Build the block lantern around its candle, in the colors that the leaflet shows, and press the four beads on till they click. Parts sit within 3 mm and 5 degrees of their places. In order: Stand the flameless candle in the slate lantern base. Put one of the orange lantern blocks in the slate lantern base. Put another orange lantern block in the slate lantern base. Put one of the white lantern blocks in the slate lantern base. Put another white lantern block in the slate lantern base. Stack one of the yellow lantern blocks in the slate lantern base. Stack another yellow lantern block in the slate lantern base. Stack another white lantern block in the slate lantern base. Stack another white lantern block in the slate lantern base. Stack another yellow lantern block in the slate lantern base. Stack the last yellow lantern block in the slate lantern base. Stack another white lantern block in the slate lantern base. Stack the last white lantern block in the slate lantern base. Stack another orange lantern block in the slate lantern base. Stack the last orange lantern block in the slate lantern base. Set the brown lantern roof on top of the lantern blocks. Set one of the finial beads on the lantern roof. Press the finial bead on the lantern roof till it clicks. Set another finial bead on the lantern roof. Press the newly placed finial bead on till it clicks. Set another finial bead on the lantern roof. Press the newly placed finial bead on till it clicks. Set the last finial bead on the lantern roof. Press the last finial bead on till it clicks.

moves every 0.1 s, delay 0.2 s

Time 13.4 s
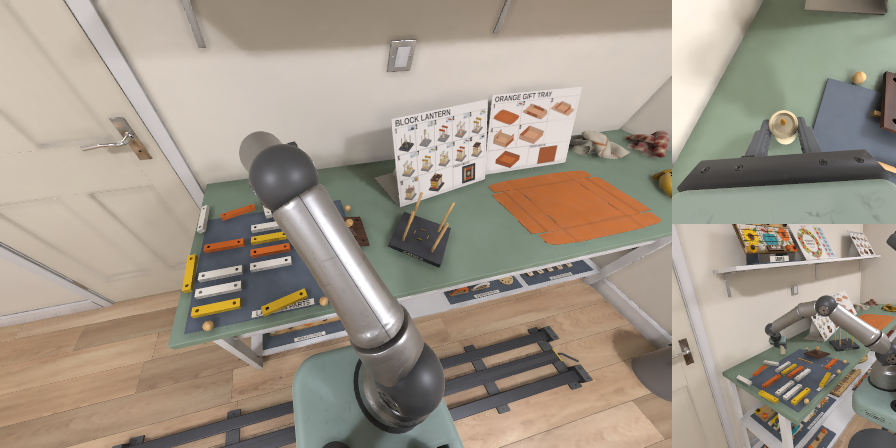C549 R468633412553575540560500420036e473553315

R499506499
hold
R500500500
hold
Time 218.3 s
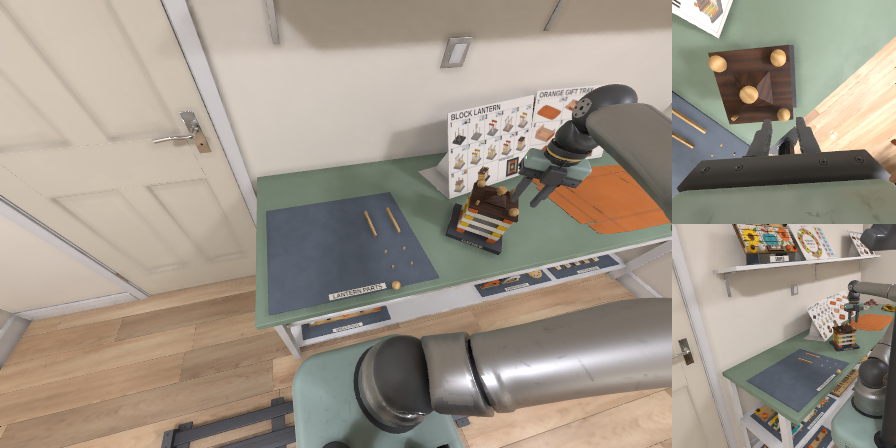C549 R619600357500600500588500452034e603554269

hold
hold
R500501499
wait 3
B500503500
B500512500
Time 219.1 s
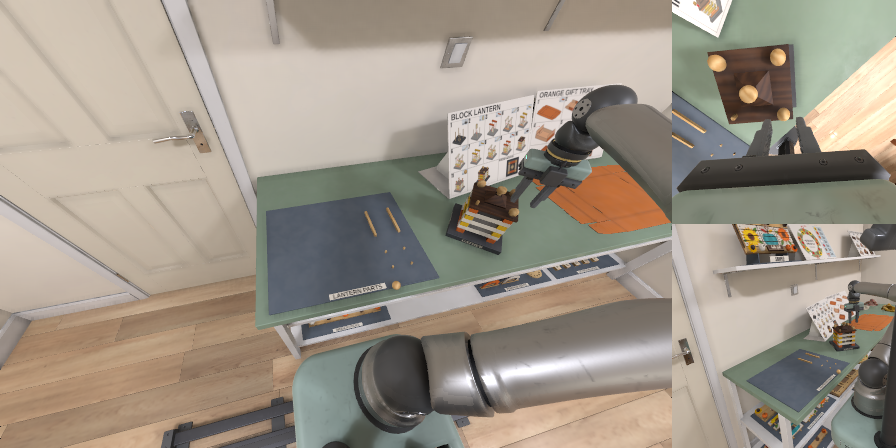C549 R619600357500600500588500452034e603554269

B500527500
B500542500
B500551500
B501554500
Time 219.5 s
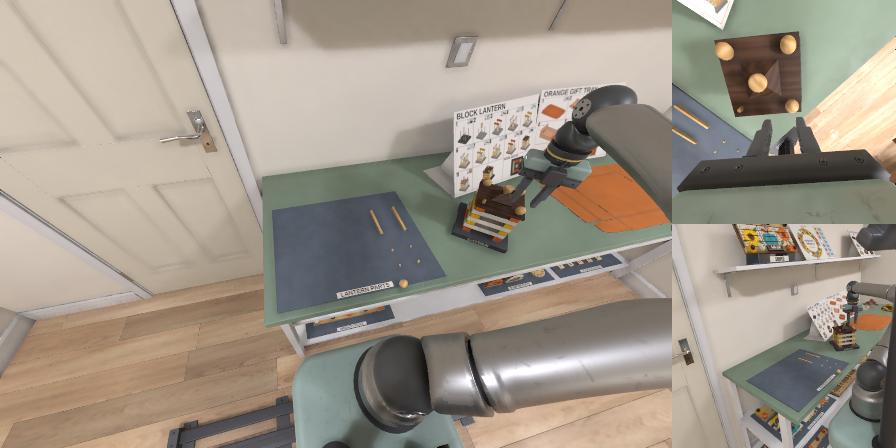C549 R619600357500600500588500452034e602554269

B501552500
B499544500
B500531500
B501515500
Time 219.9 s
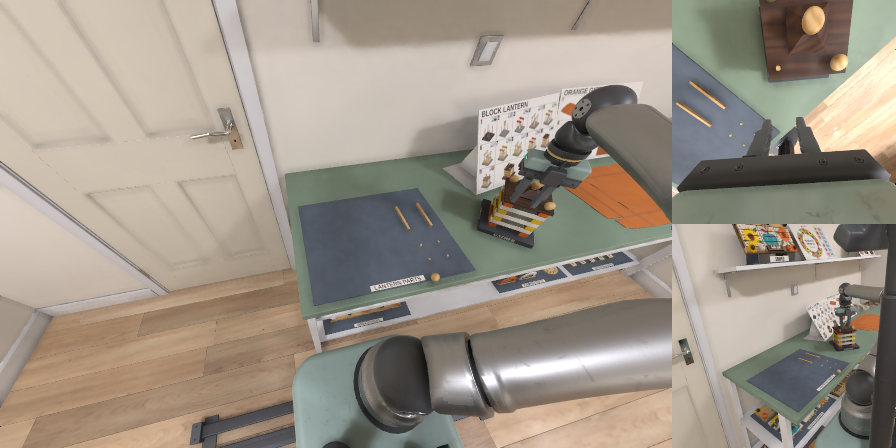C549 R619600357500600500588500452034e603554269

hold
hold
R500500501
hold
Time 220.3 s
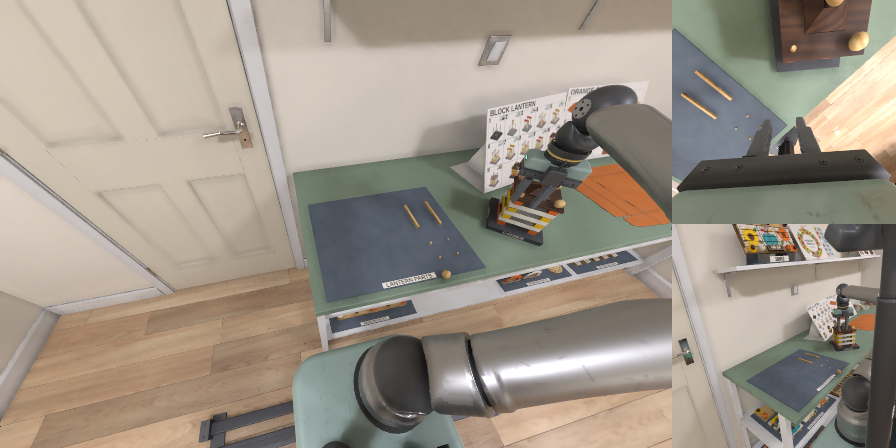C549 R619600357500600500588500452034e602554269

hold
R499501499500500500505
R493504495
R484509489500501500500
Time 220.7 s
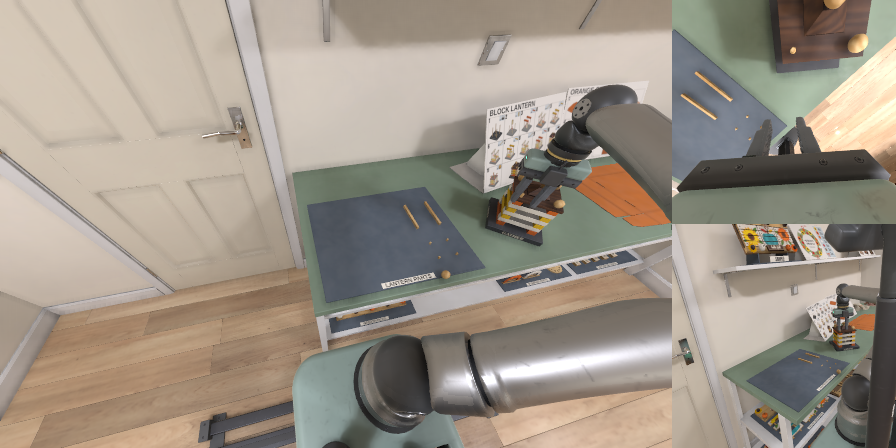C549 R619600357500600500588500452039e603554269

R471517481e496495476
R461523474500502500500e494495468
R456526470e492494467
R454527469500502501500e491494469
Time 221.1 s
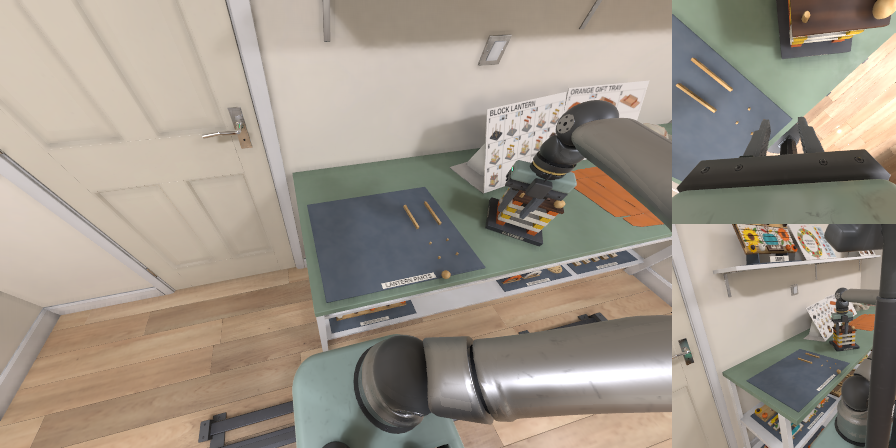C549 R607607349501600500587499451039e600552259

R453527468500502501500e490495471
R454527468500502501500e490496474
R456529470500502501500e492498479
R461530474499502501500e494499485
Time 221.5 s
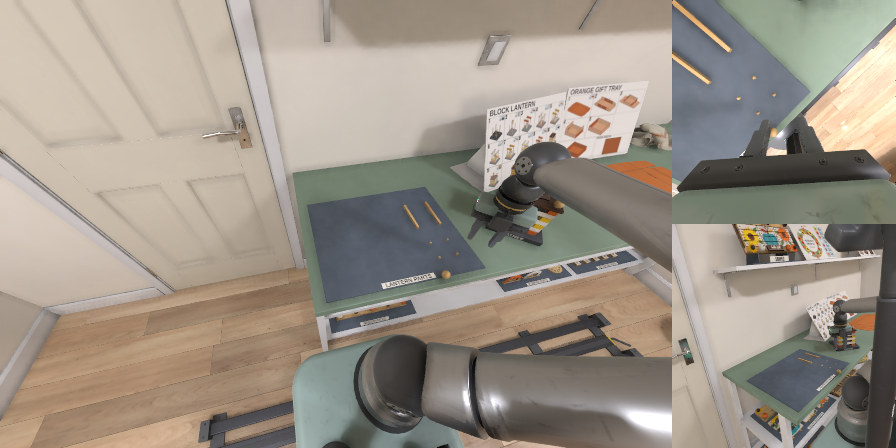C549 R586620335501600500586500448039e596550246

R475527483e498501494
R489522493e502502500
R497513499e504502502
hold
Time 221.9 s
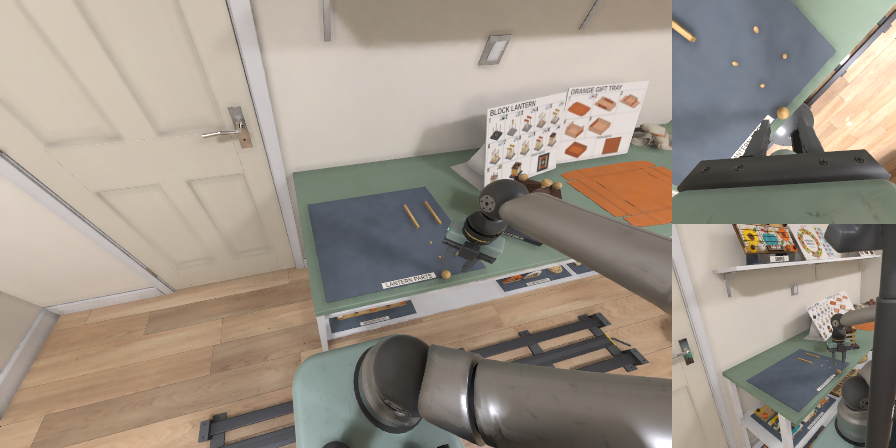C549 R575631327500600500585500447039e594549242

hold
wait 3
R501500500
hold
hold
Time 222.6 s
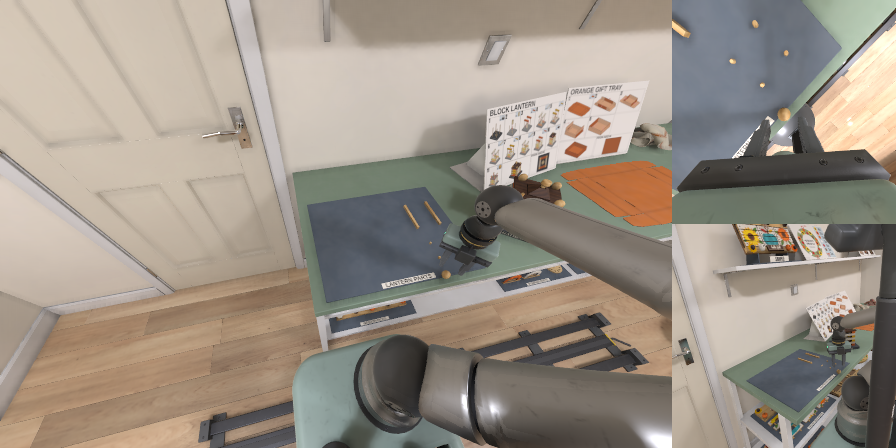C549 R575633327500600499585500447039e595550243

hold
R500505500
R500511500
R499517500
R499519500501500499500
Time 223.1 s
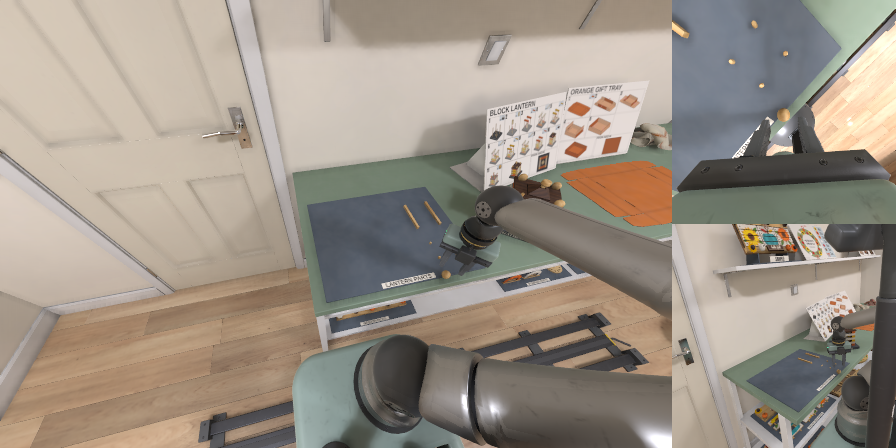C549 R575634327500600499585500447039e596550243

R500517500
R500513500
R500507500
hold
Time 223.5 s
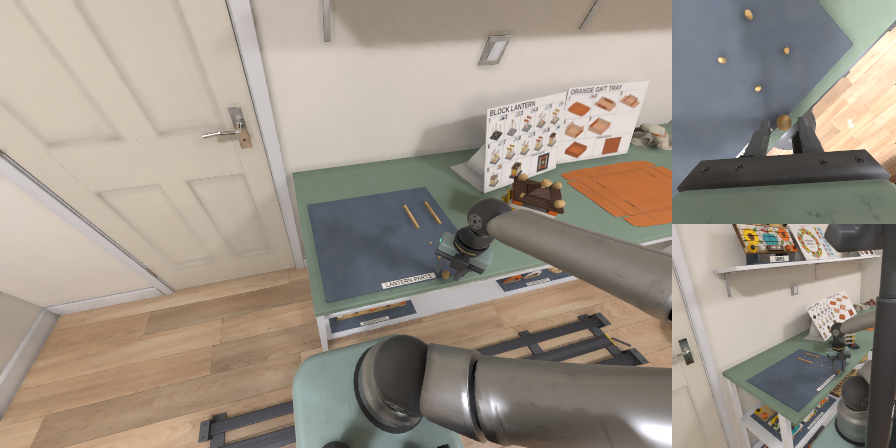C549 R575642327501600500585499447039e597550246

hold
R500500500500500500461
hold
hold
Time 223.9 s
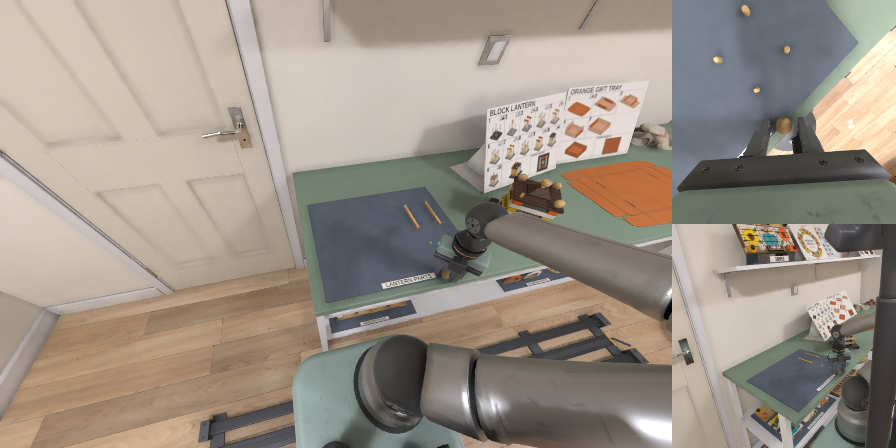C549 R575643327501600500585500447039e597550246

hold
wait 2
R500489500
R503478503e497499493
R516470513e501501499
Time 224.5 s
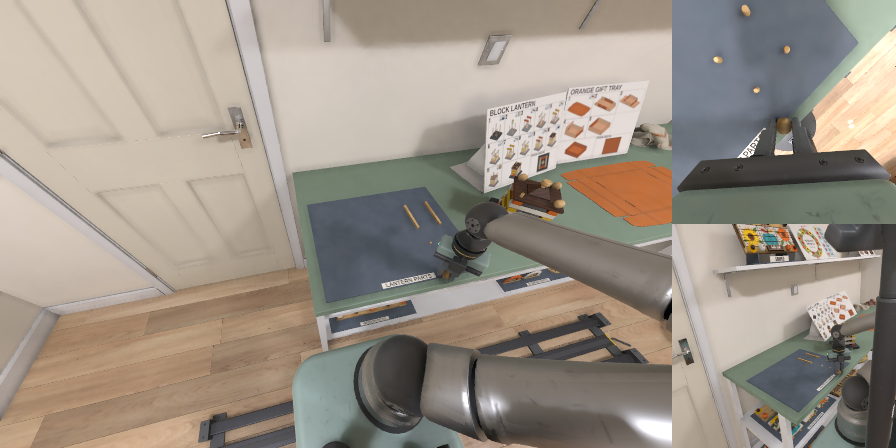C549 R574642327501600500585500447022e596550245

R531465524e504501508
R539466532500499500500e507502518
R543470535500498500500e509504525
R545472536e509505529
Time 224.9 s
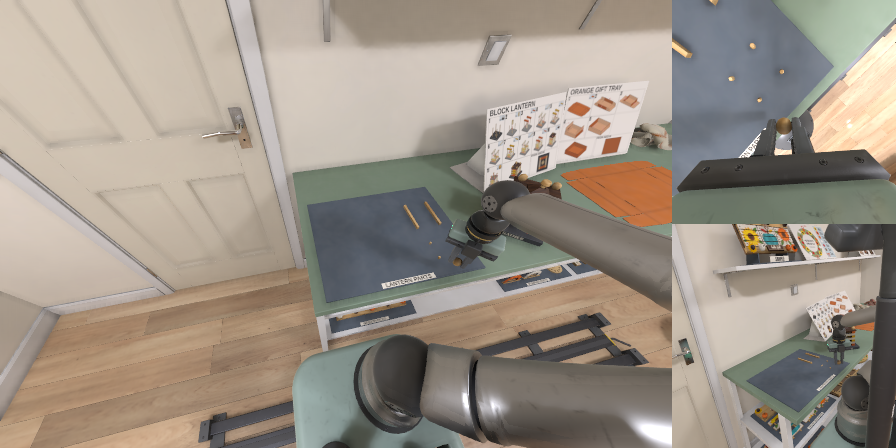C549 R584628335500600500585500447022e598551248

R546472536500499499500e509506532
R546472537500498499500e508506535
R546472537500498499500e507507538
R546472537e505509541
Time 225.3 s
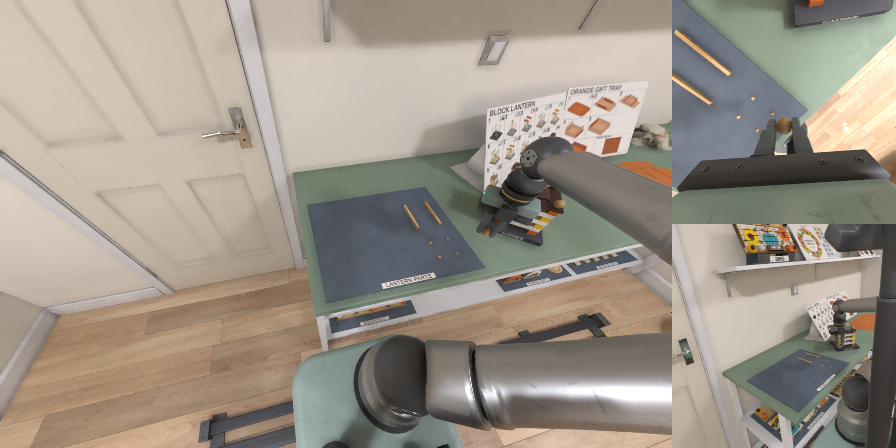C549 R604615351500600500586500449022e602554262

R546472537500499499500e503510546
R545473537501498499500e500512550
R542476534e497513552
R529490524500499498500e497512538
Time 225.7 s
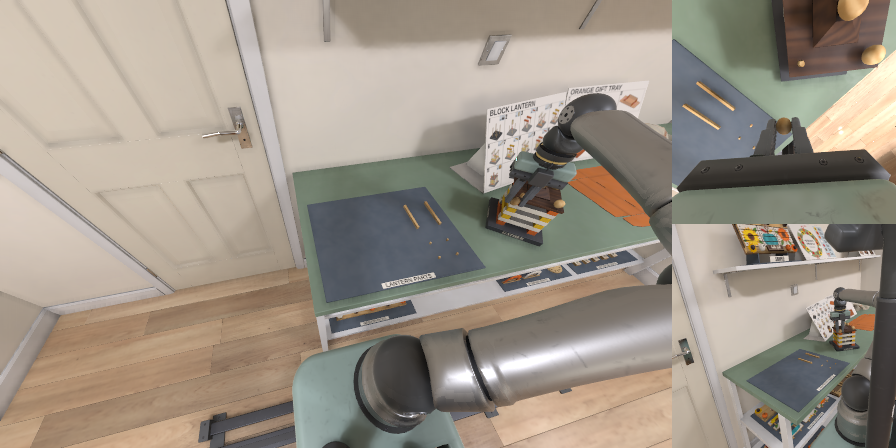C549 R624602367499600500587501451022e604559283

R516504514
R508506506
hold
hold
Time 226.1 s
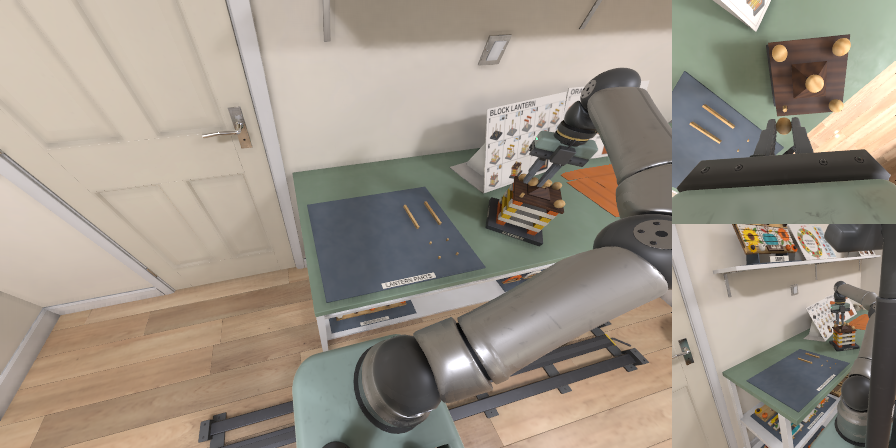C549 R635599376500600500588500452022e603563294

hold
R500507500
R500513500
R500516500
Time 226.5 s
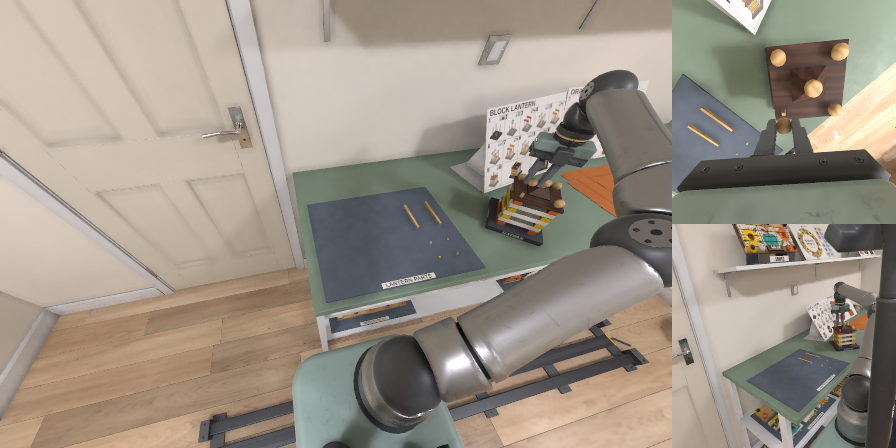C549 R636601376501600500588499452022e603563294

R500515500
R500513500
R500510500
R500508500
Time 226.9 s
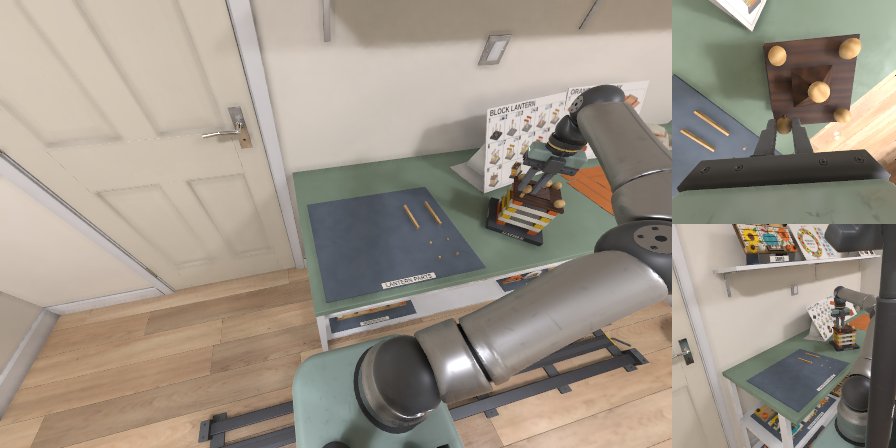C549 R636607376501600500588499452022e605564292

R500506500
R500504500
hold
hold
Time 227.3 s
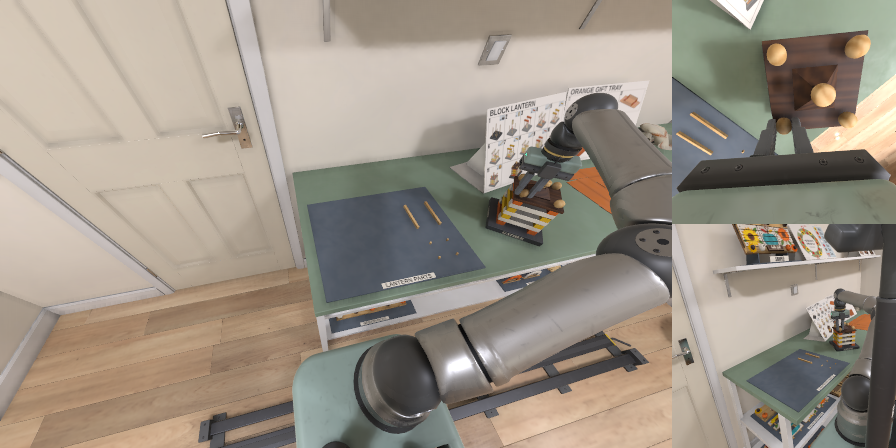C549 R635610376501600500588499452022e606565291

hold
R500500500500500500510
R500500500500500500509
hold
hold
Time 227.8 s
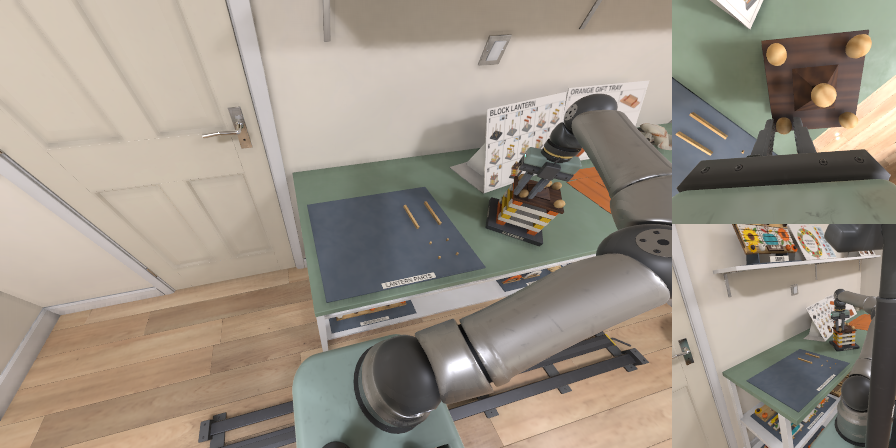C549 R636610376501600500588499452032e606565291

R500495500
R500486500e499499504
R500485500
R500492500500500501500
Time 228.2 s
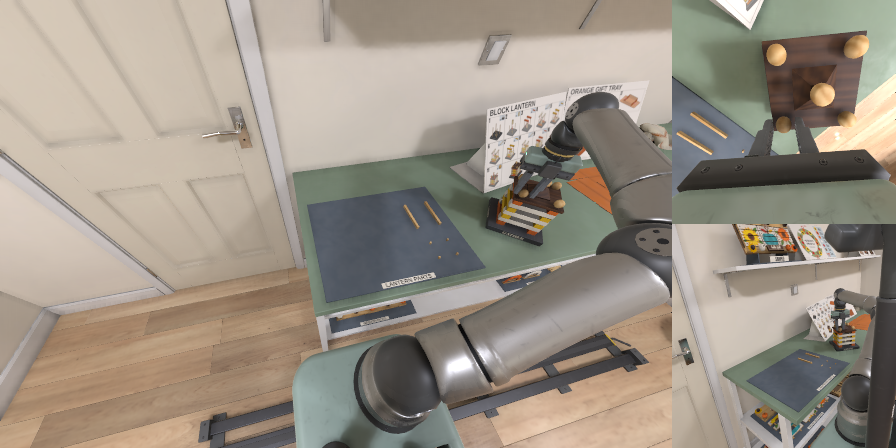C549 R636607376501600500588499452031e605565292

hold
hold
R500500500500500500470
hold
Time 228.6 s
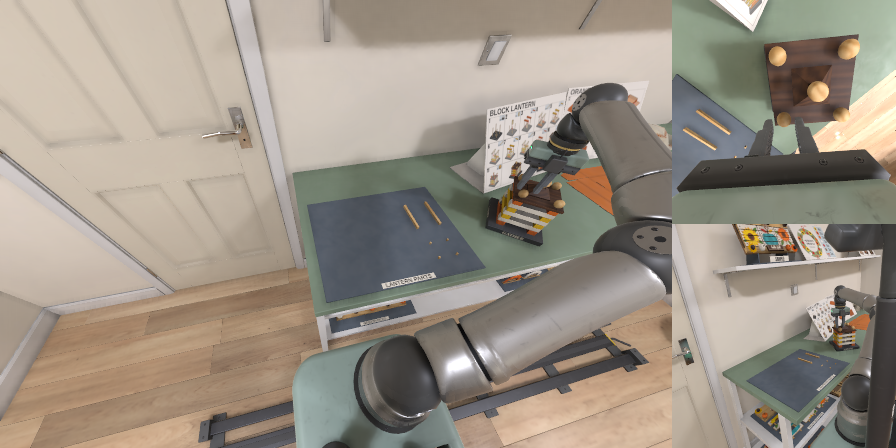C549 R635605376500600500588500452031e605565293

hold
hold
R500501500
R500504500
R500508500
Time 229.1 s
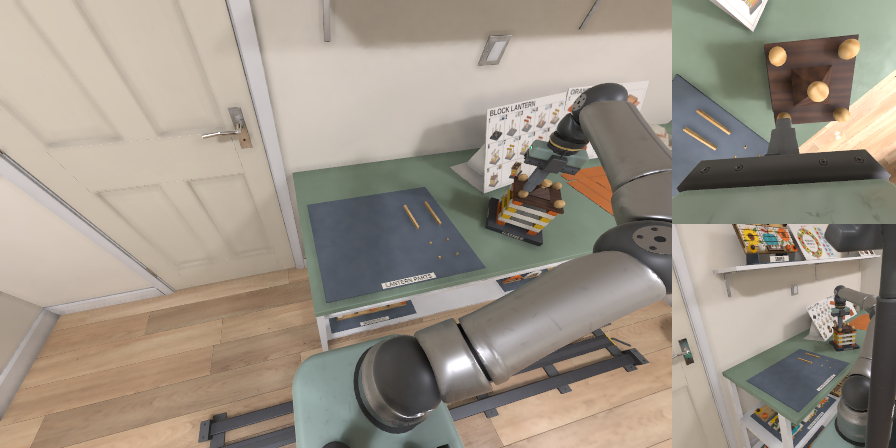C549 R635605376500600500588500452000e605565293

R500509500
R500511500
R501511500499500500500
R501510500
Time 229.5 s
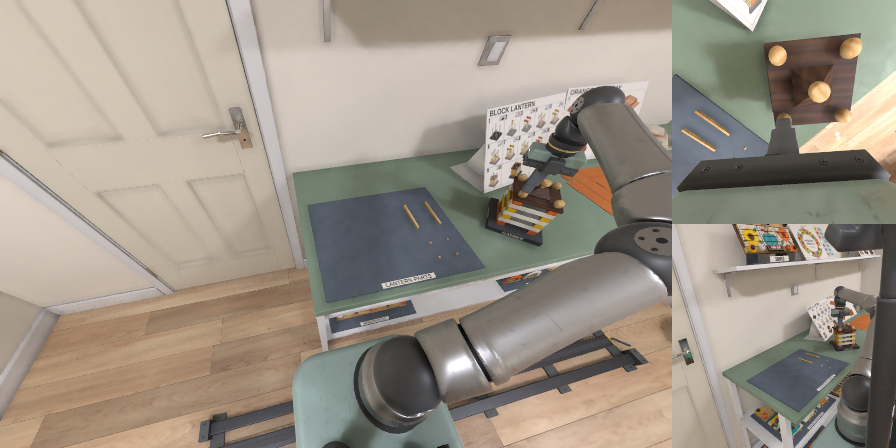C549 R636606376500600501588500452000e605565292

R501505500
R501499500
R501498500
R500498501500500500530
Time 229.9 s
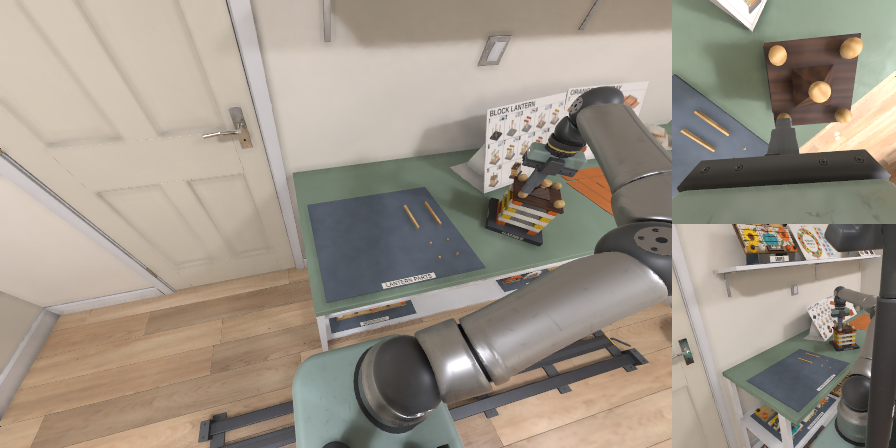C549 R635606376500600500588500452000e605565292

hold
hold
hold
R500501500
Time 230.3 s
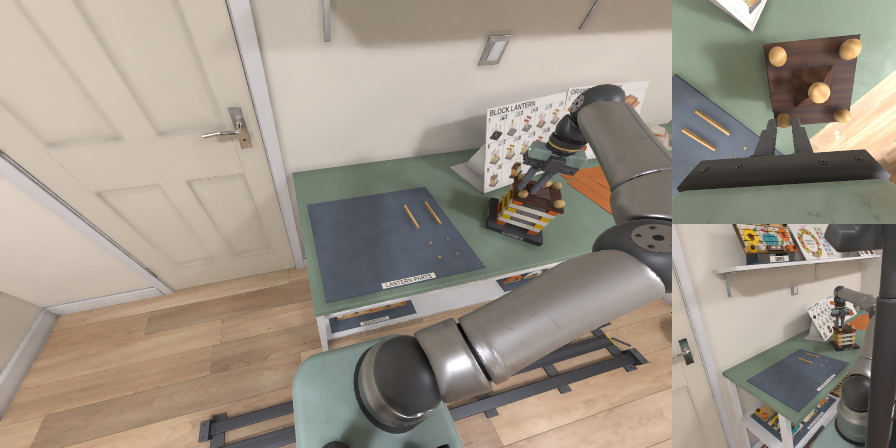C549 R635606376500600500588500452030e605564293

R500507499
R500513499
R500511500
hold
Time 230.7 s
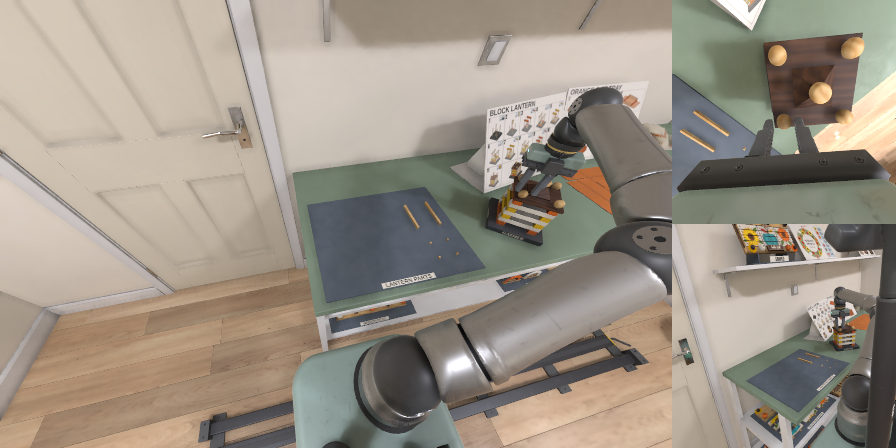C549 R636609376500600500588500452030e605565292

hold
R500500500500500500470
hold
hold
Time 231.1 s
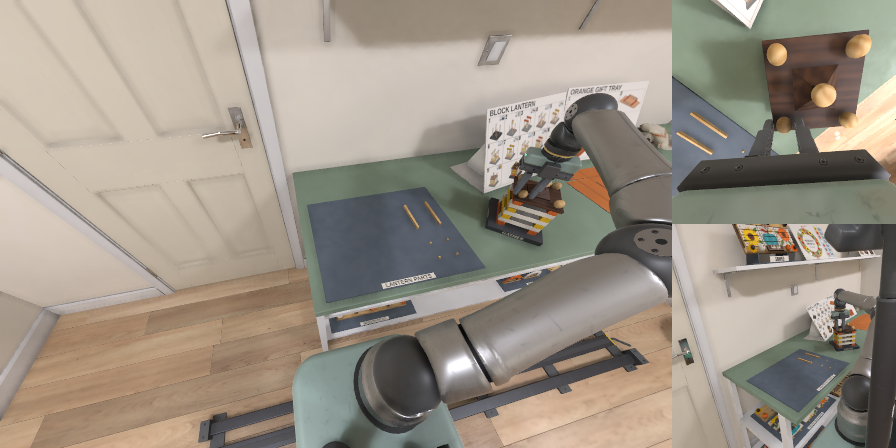C549 R635610376500600500588500452023e606565292

hold
hold
R500499500
hold
R500498500
hold
hold
R500500500
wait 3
R500500500500500500513
hold
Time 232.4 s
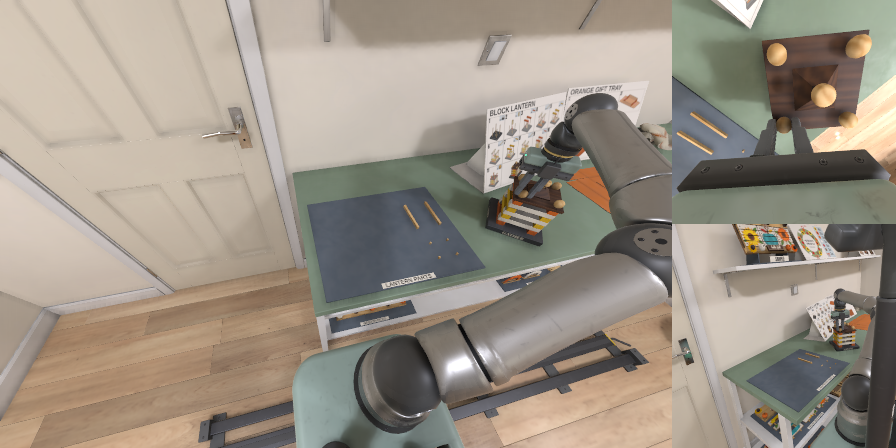C549 R635610376500600500588500452022e606565292

hold
hold
R500497500
R501488500
R500477500
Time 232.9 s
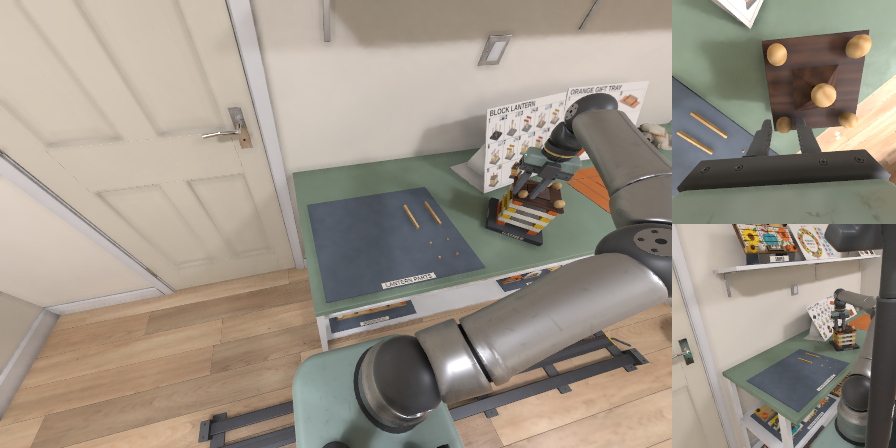C549 R635610376500600500588500452035e605565292

R497463498
R491455491500500500540e489483499
R479455478500500500540e490477480
R471459468500500500538e483465466
